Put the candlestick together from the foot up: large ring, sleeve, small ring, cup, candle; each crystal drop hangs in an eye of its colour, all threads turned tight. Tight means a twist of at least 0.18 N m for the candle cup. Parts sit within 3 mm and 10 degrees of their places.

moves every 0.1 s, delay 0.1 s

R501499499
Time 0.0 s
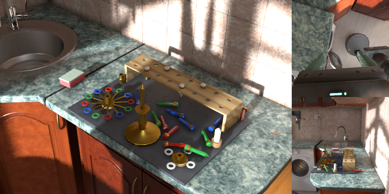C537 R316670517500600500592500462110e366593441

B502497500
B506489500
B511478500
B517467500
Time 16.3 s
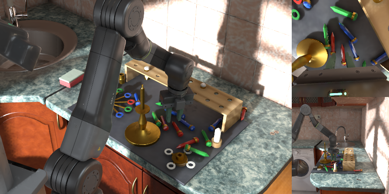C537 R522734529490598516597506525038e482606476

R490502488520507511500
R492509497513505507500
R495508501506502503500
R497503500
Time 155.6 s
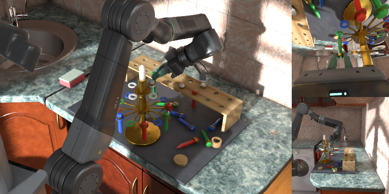C537 R504697542428565524471503404020e487608476

R499525500
R499524499
R499524499501500499500
R499522499
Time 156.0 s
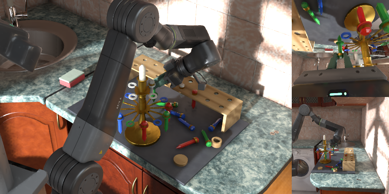C537 R504708542428565524471503404020e490611480

R499516499
R500510499500500500512
R499504499
hold
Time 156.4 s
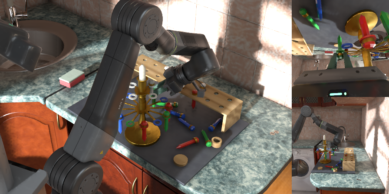C537 R504713542428565524471503404021e492613482

hold
hold
hold
hold
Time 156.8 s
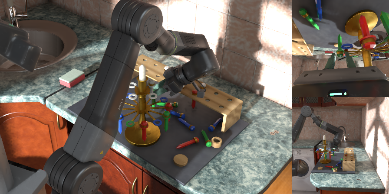C537 R504713542428565524471503404032e492613482

R508492497
R517485493499499499506
R526485487498493492500
R531491483497487485500
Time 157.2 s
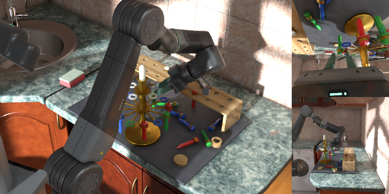C537 R511709539431569520475503403032e493613480

R532501482498482480500
R530510483499479476500
R529515484500478475500
R528517484501477474500
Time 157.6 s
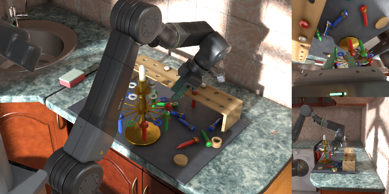C537 R525712532454589502505505400038e490612480

R529519485503477474500
R530518487506477474500
R530518488509477475500
R529519489511477475500
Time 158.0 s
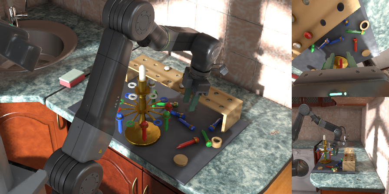C537 R538720527489599500540504408038e486608478

R528519490512477475500
R527520492513477476500
R524522494515477479500
R521523497516478482500
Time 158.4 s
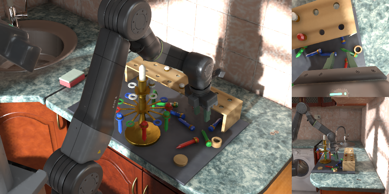C537 R550729524519596521570502428038e486607474

R516522499512485487500
R511520502507492492500
R505512503
R501503501
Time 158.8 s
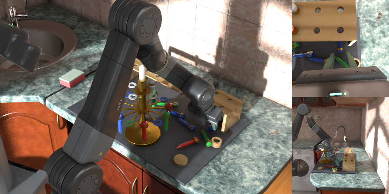C537 R555737524527589536580500440038e492610476

hold
hold
R501507502
R503514505500499499500
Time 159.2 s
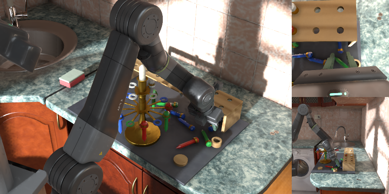C537 R556738525527589536580500440038e492611477

R504515506
R503512505
R502507503
R500503501501500500462
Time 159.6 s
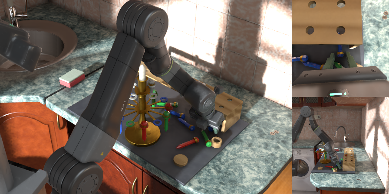C537 R557744527527589536580500440038e496615481

hold
R499500499500500500500
hold
R499497499
